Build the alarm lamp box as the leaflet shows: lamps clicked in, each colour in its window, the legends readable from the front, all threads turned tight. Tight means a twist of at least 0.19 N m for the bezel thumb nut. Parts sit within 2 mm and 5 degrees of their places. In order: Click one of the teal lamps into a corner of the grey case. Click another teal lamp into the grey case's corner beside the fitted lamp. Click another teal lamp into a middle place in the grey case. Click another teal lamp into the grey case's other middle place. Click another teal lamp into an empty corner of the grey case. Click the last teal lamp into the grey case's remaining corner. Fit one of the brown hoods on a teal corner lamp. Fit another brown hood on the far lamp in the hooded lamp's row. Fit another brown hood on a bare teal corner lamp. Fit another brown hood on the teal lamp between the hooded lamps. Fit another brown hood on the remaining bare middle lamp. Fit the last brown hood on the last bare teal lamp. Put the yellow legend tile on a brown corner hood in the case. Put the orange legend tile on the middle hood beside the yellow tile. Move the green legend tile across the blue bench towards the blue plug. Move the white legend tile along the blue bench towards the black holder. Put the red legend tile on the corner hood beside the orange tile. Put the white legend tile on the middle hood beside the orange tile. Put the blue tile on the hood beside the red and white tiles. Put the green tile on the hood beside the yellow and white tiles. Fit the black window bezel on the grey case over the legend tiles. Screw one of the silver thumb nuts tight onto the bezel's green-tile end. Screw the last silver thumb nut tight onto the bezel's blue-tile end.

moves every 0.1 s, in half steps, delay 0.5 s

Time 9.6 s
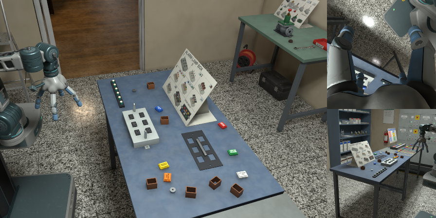C537 R386704521500600500486500599161t500407658i593500658m500593658r407500658e324647506

hold
R500494500e500494500
R500480500e500480500
R500464500e500464500
R500454500e501456497
R500454500e500454500
R500464500e499464503
R500480500e499480503
Re500494500
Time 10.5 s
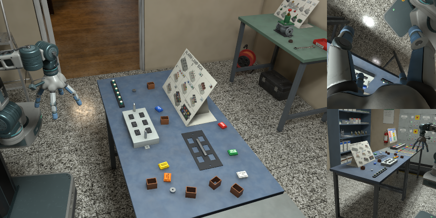C537 R386700521500600500486500599161t500407658i593500658m500593658r407500658e324644506

hold
hold
hold
B500500501
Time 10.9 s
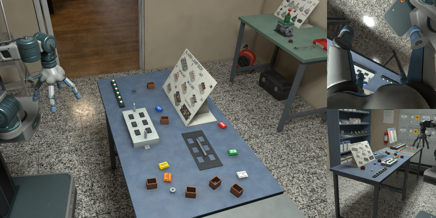C537 R386692521500600500486500599161t500407658i593500658m500593658r407500658e324636506

B502500506
B505500514
B508500524
B511500532
R501500502 B514500539
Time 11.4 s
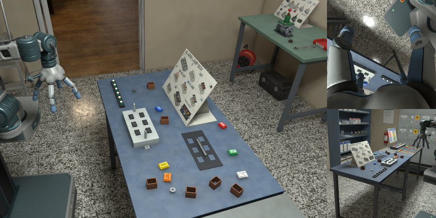C537 R386692521500600500486500599161t500407658i593500658m500593658r407500658e324636506

B516501546
B518501553
R499500503 B520501559
B522501563
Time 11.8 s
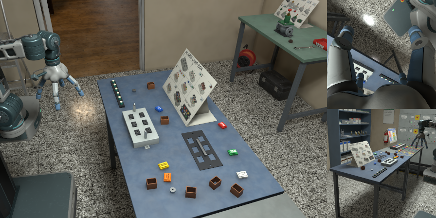C537 R390692528500600500480500598161t500407658i593500658m500593658r407500658e330636509

B524502569
B526502573
R501500502 B527502575
B527502577
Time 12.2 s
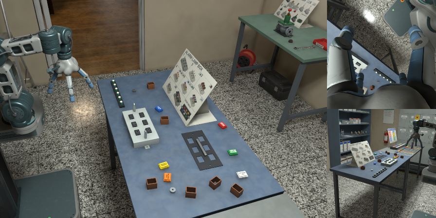C537 R399692545500600500465500593161t500407658i593500658m500593658r407500658e342636516

B528502580
B528502580
B528502580
B528502579
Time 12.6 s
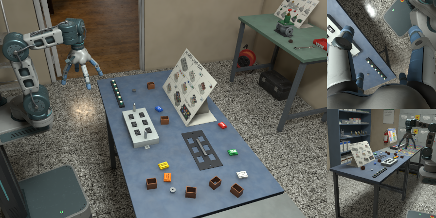C537 R407692570500600500445500583161t500407658i593500658m500593658r407500658e358636530

B527502577
B526502574
B525502570
B523502566
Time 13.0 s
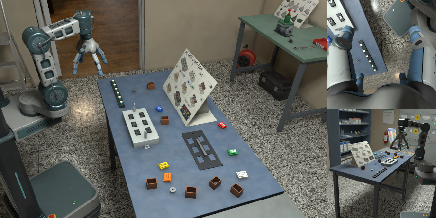C537 R408692600500600500426500567161t500407658i593500658m500593658r407500658e371636549

B521502561
B520502554
B518501547
R502500499 B515501541
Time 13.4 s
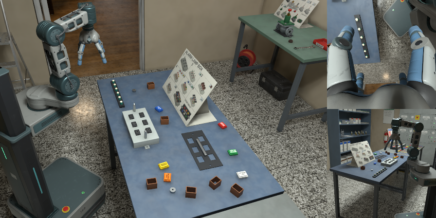C537 R403692628500600500412500548161t500407658i593500658m500593658r407500658e378636569

B512501535
B509501527
B506501519
B503501511
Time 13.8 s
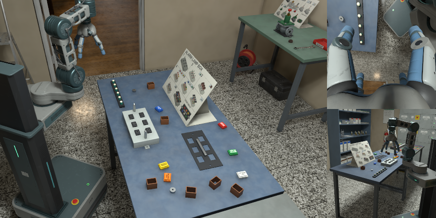C537 R395692647500600500405500532161t500407658i593500658m500593658r407500658e381636585

R501500497
hold
hold
hold
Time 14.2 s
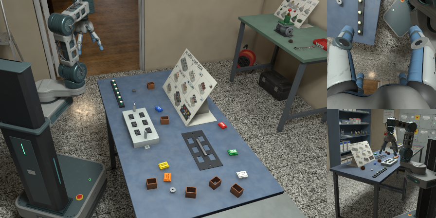C537 R390692656500600500403500524161t500407658i593500658m500593658r407500658e381636593

R521500506500504500500t500509500i491500500m500491500r509500500e493500508 B500500500
R542502513500506500500t500512500i488500500m500488500r512500500e479502517
R545508514500506500500t500511500i489500500m500489500r511500500e455508522
R537512511t500511499i490500499m500490499r510500499e431512527
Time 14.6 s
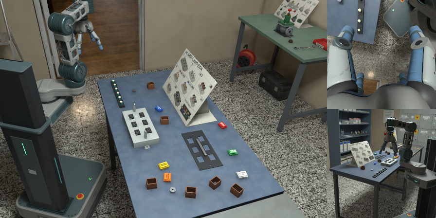C537 R390693656500600500403500523161t500407658i593500658m500593658r407500658e381636593

R529510508499502498500t500511500i489500500m500489500r511500500e416516534
R527508509499502498500t500511500i489500500m500489500r511500500e408516545
R527508509501504497500t500512500i489500500m500489500r511500500e410514553
R526512507t500511500i489500500m500489500r511500500e430508552
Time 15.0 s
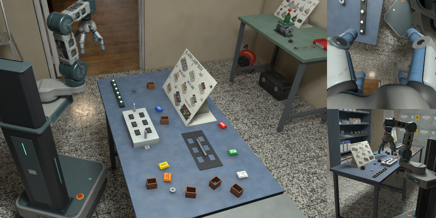C537 R397694658499600500403499526146t500418658i583500658m500583658r417500658e377637596

R537530507500504496500t500511500i489500500m500489500r511500500e471498541
R548554508500508496500t500512500i489500500m500489500r511500500
R554582510499508498500t500512500i489500500m500489500r511500500
R546594513499508498500t500512500i489500500m500489500r511500500
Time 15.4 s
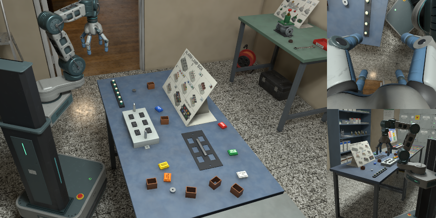C537 R403698661498600500404498528120t500431658i571500658m500571658r429500658e361639605

R536596514500508496500t500505500i488500500m500488500r512500500
R531596509500508496500t500505500i495500500m500495500r505500500
R528598507501508497500i494500500m500494500r506500500
R526596507502508499500t500505499i495500499m500495499r505500499
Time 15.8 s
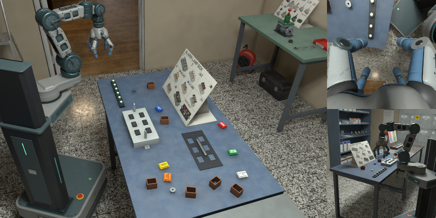C537 R412709662498600500405498532093t500446658i558500658m500558658r442500658e361637613

R518580505501508497500t500510497i485500496m500485496r515500496
R512560503501508497500t500499500i499500500m500499500r501500500
R506540504501508497500t500497501
R504526503502508499500
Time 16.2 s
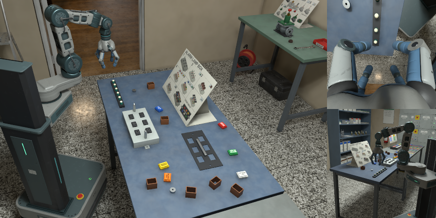C537 R419730665499600499407499538076t500454658i549500658m500549658r451500658e370636621

R503512501
R502504499i501500500m500501500r499500500
hold
hold
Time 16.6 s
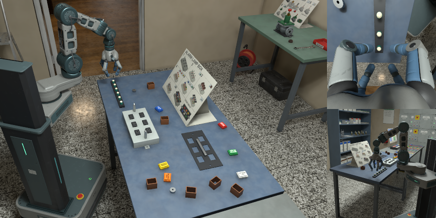C537 R422743666500600500410500543068t500456657i543500657m500543657r457500657e378636627

R501504502t500502500i498500500m500498500r502500500
R504526503t500512500i488500500m500488500r512500500
R506548504t500512500
R505554502t500513500i488500500m500488500r512500500
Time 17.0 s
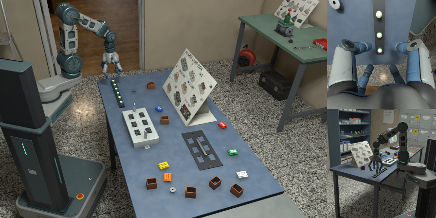C537 R423745666500600500411500545072t500455658i546500658m500546658r454500658e379636628

R504544500499500498500t500513500i487500500m500487500r513500500
R500528500t500513500i488500500m500488500r512500500
R498514501t500513500i487500500m500487500r513500500
R500504500t500512500i487500500m500487500r513500500
Rt500506500i489500500m500489500r511500500
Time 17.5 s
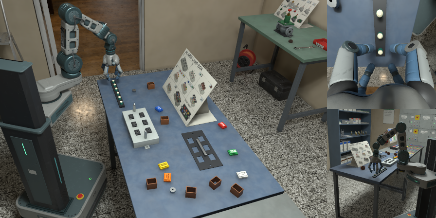C537 R424752666500600500411500545052t500465658i536500658m500536658r464500658e384638633

Rt500505500i494500500m500494500r506500500
Rt500504498i496500498m500496498r504500498
Rt500509495i490500493m500489493r511500493
R500498500t500512493i484500490m500482489r517500490
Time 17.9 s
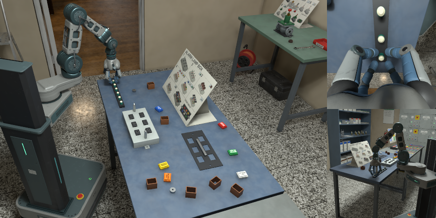C537 R424757666500600500411500545022t500481658i522500658m500522658r478500658e387639635

R500488500
R501476497500502500500
R511460477500506500500t500509495i488500494m500486492r513500493
R522448454500510500500
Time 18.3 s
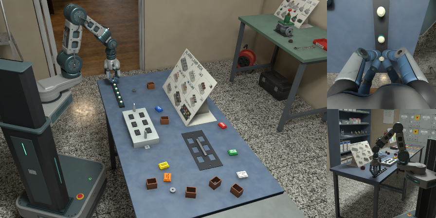C537 R424757666500600500411500545012t500486658i515500658m500517658r484500658e387639635

R530440434500514500500t500510495i487500493m500484491r514500492
R535438425501514502500t500511494i485500492m500482490r516500491
R539440419501514502500t500512493i483500490m500480489r518500489
R539444416498514501500t500513493i482500490m500479488r519500489
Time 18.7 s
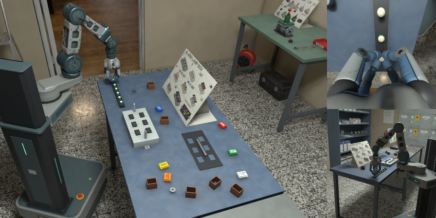C537 R424753666501600500411501546010t500487657i514500656m500516657r485500657e384637631

R539448416498514501500
R540454414498514501500
R542460408498514501500
R544464407498514501500
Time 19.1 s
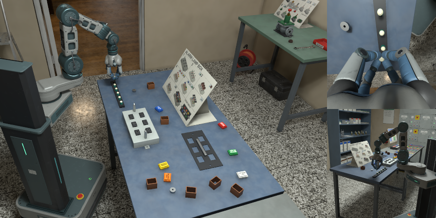C537 R431741652501600501416500554010t500487657i514500657m500516657r485500657e378636619

R544468407500514500500
R543474406500516500500
R545480405500516500500t500510495i486500492m500482490r516500491
R547486404498514501500t500508496i489500494m500485492r513500493
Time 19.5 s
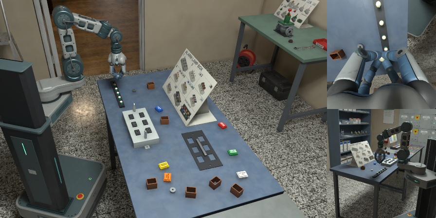C537 R440730634500600500422500562010t500487657i514500656m500516657r485500657e377636611

R545492405498514501500t500509495i488500493m500484491r514500492
R545496405499514498500t500509496i489500494m500485492r513500493
R544502403499514498500
R546508402499514498500
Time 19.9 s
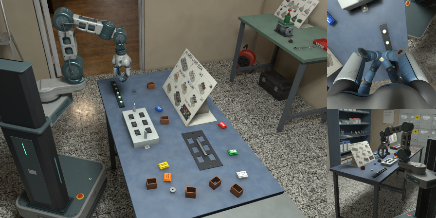C537 R449724614500600500429500571010t500487657i514500656m500516657r485500657e382636605

R546514402500514500500t500510494i488500493m500484491r514500492
R545520405499514498500
R543526406499514498500t500511494i486500492m500482490r516500491
R542528408499516498500t500512493i484500491m500480488r518500489
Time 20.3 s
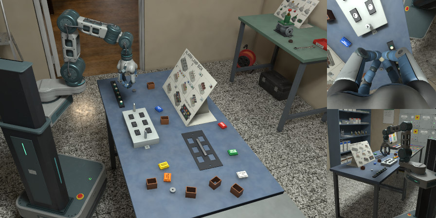C537 R459722594500600500437500577010t500487657i514500656m500516657r485500657e391636598

R542534408499516498500i483500491m500479488r519500489
R543540410499514498500t500513493
R541544411499514498500
R539546416499514498500
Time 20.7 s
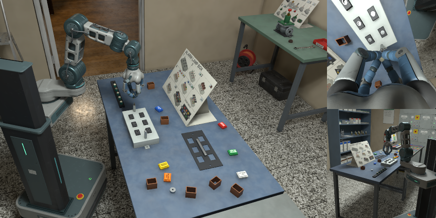C537 R469726573500600500445500583010t500487657i514500656m500516657r485500657e404639588

R533544431499514498500
R526536448499514498500
R517526465497514499500
R510516480497514499500
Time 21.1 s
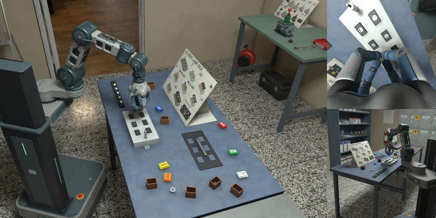C537 R478733554500600500454499589010t500487656i514500656m500516657r485500657e416646577

R506508490t500508496i489500495m500485492r513500493
hold
hold
Ri489500494
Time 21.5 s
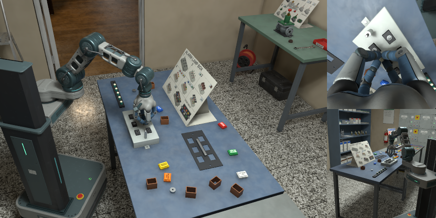C537 R484742540500600501464499593010t500487656i514500656m500516657r485500657e423653568

hold
hold
R512504506502500499500
R520508510
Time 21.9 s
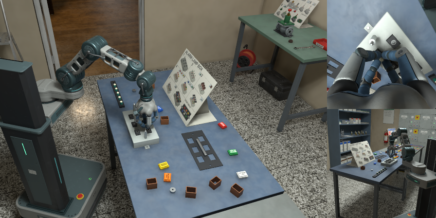C537 R485743538500600500469500595010t500487657i514500657m500516657r485500657e424654568

R518512509
R507510505
R500508500
R498508501
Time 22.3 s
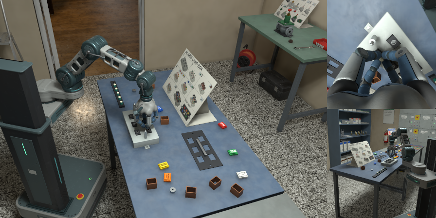C537 R486744538500600500468500595010t500487657i514500657m500516657r485500657e424655568

R500508500
R500508500
R500508500
R500512500t500510495i487500493m501483490r515500492
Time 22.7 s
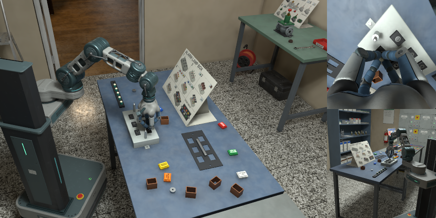C537 R488746540500600500468500595010t500487657i514500657m500516657r485500657e426656568

Rt500511495i485500492m501481489r517500491
Rt500513493i483500490m501479487r519500489
hold
Rm501479488
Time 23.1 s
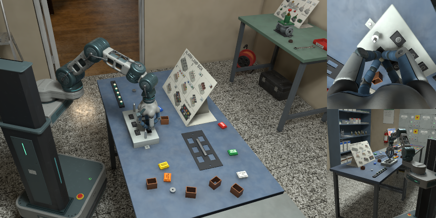C537 R488747540501600500468500595010t500487657i514500657m500516657r485500657e427657567

Ri483500491m501479488
R499508503
R499504503
R501502502
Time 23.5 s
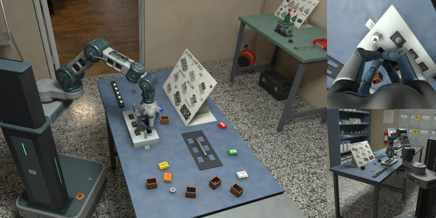C537 R488747539501600500469500595010t500487657i514500656m500515656r486500656e427657567

R503502501
R504502503
R502504504
R497504504
hold
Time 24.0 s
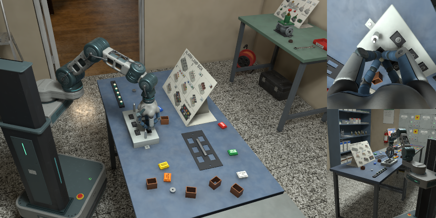C537 R488747540501600500469500595010t500487657i514500656m500515657r486500656e426656567

R496504502
R495504498
R496504497
R498504496
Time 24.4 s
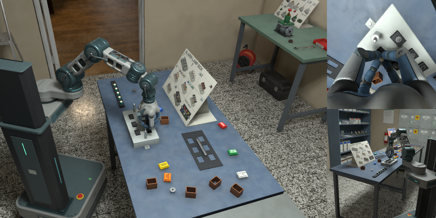C537 R489747540501600500469500595010t500487657i514500656m500515657r486500656e427656568

R500504496
R503502496
R504502500
R504502503
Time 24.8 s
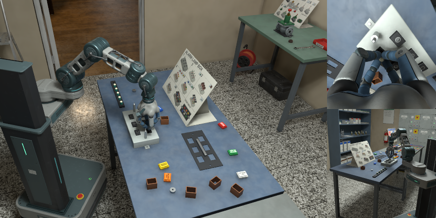C537 R488747540501600500468500595010t500487657i514500656m500515657r485500656e426656568

hold
R499504503
R498506501
R498510501
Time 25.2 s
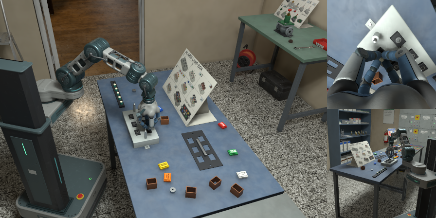C537 R489747539500600500468500595010t500487657i514500656m500515657r486500656e427657567

R498512501
hold
hold
R501504502
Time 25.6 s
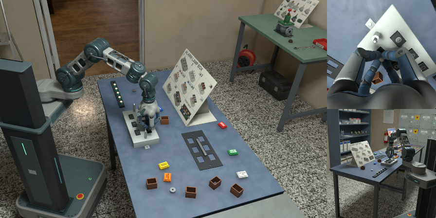C537 R488747539501600500469500595010t500487656i514500656m500515656r486500656e427657567

R501496502
R501492502
R498488501
hold
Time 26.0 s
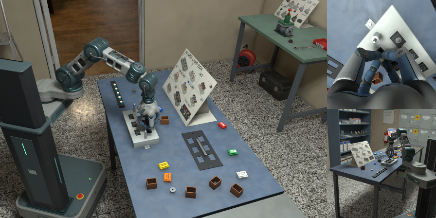C537 R488747539501600500469500595010t500487656i514500656m500515656r486500656e426656567

hold
hold
R502502499m501479488
R502504499499500503500m501479488
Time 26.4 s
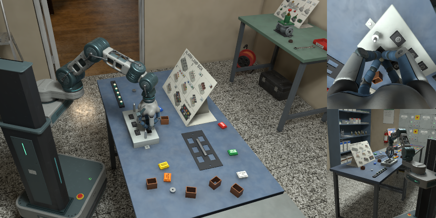C537 R488745540500600500468500595009t500487656i514500657m500515657r486500656e426656568

R500508500m501479488
R500508500500500500500m501479488
R500508500m501479488
R500508500m501479488
R498510501m501479488
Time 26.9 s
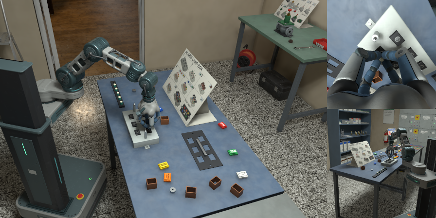C537 R488745540500600500468500595009t500487656i514500657m500515657r486500656e427657568

R500514500m501479488
Rm501479488
Rm501479488
Ri483500490m502479488
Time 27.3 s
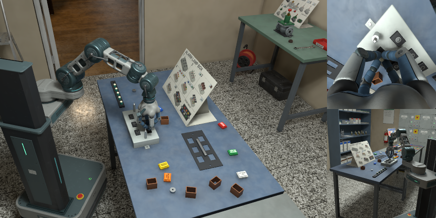C537 R489747539500600500468500595009t500487656i514500657m500515657r486500656e427657567

Rm502479488
Rm502479488r518500490
R501510502m502479488
R501504502m502479488
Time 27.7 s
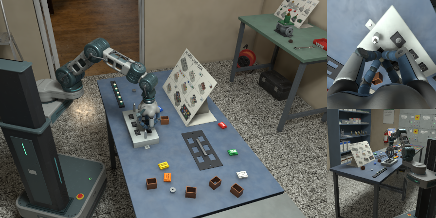C537 R488747539500600500469500595009t500487656i514500657m500515657r486500656e427657567

R501502502m502479488
R500504504m502479488
R500504504m502479488
R497504504m502479488
R496504502m502479488
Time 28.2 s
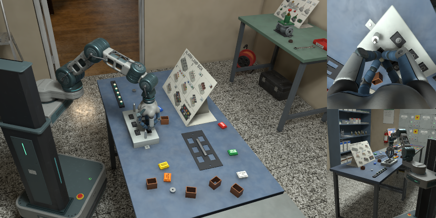C537 R488747539500600500469500595009t500487656i514500656m500515657r486500656e427657567

R496504500m502479488
R496504497m502479488
R498504496m502479488
R501504497m502479488
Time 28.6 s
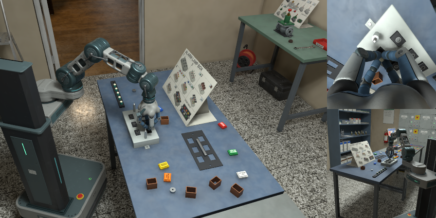C537 R489747540500600500469500595009t500487656i514500656m500515657r486500656e427657568

R504504498m502479488
Rm502479488
R504504503m502479488
Rm502479488
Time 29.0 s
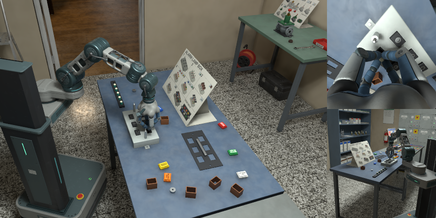C537 R488747539500600500468500595009t500487656i514500656m500515657r485500656e427657567

R501504506m502479488
R500504504m502479488
R498504501m502479488
R497506499m502479488
